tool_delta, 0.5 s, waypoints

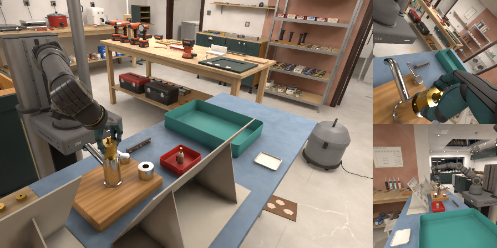R -197 385 560, 0 100 0, 40 0 92, 33, tips 13 16 104, 20 61 105, 5 62 106. Base. Camera 560, 3 47 88, 100 -6 0

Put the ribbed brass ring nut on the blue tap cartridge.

R500500500500500500485t501523494i499490498m500488496 B500500500
